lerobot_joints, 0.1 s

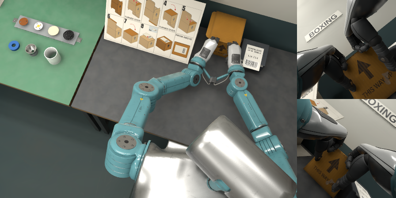R joints 42 -1 -47 55 -56 -25 85, 667 5 923, 68 16 -71, 69 16 70, 33, tips 15 -17 121, 19 30 88, 7 32 87. L joints 56 10 -90 45 107 48 -35, 685 70 931, 86 -18 -48, -47 10 -88, 19, tips 3 9 122, 21 -27 85, 11 -23 70. Torso joints 370. Base. Camera -48 135 2102, 30 10 -95, 32 -95 0
{"right_j1.pos": 41.9, "right_j2.pos": -0.7, "right_j3.pos": -47.1, "right_j4.pos": 55.4, "right_j5.pos": -55.9, "right_j6.pos": -24.7, "right_j7.pos": 85.1, "right_grip.pos": 35, "right_thumb_x.pos": 15.2, "right_thumb_y.pos": -16.9, "right_thumb_z.pos": 121.2, "right_index_x.pos": 19.3, "right_index_y.pos": 30.4, "right_index_z.pos": 87.6, "right_middle_x.pos": 7.1, "right_middle_y.pos": 32.3, "right_middle_z.pos": 86.9, "left_j1.pos": 56.0, "left_j2.pos": 9.9, "left_j3.pos": -89.6, "left_j4.pos": 44.7, "left_j5.pos": 106.7, "left_j6.pos": 48.3, "left_j7.pos": -35.0, "left_grip.pos": 20, "left_thumb_x.pos": 3.1, "left_thumb_y.pos": 9.3, "left_thumb_z.pos": 122.2, "left_index_x.pos": 21.1, "left_index_y.pos": -26.7, "left_index_z.pos": 84.7, "left_middle_x.pos": 10.5, "left_middle_y.pos": -22.9, "left_middle_z.pos": 69.9, "t1.pos": 370.0, "forward.pos": 0.0, "left.pos": 0.0, "turn_left.pos": 0.0}

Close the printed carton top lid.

{"right_j1.pos": 41.9, "right_j2.pos": -0.6, "right_j3.pos": -47.1, "right_j4.pos": 55.1, "right_j5.pos": -55.6, "right_j6.pos": -24.9, "right_j7.pos": 84.9, "right_grip.pos": 36, "right_thumb_x.pos": 16.0, "right_thumb_y.pos": -16.8, "right_thumb_z.pos": 121.3, "right_index_x.pos": 19.2, "right_index_y.pos": 30.4, "right_index_z.pos": 87.6, "right_middle_x.pos": 6.1, "right_middle_y.pos": 35.3, "right_middle_z.pos": 92.9, "left_j1.pos": 56.7, "left_j2.pos": 6.1, "left_j3.pos": -91.4, "left_j4.pos": 35.7, "left_j5.pos": 103.8, "left_j6.pos": 46.8, "left_j7.pos": -28.0, "left_grip.pos": 4, "left_thumb_x.pos": 0.0, "left_thumb_y.pos": 3.2, "left_thumb_z.pos": 123.2, "left_index_x.pos": 20.7, "left_index_y.pos": -27.5, "left_index_z.pos": 86.1, "left_middle_x.pos": 11.0, "left_middle_y.pos": -22.0, "left_middle_z.pos": 71.4, "t1.pos": 369.2, "forward.pos": 0.0, "left.pos": -0.1, "turn_left.pos": 0.0}
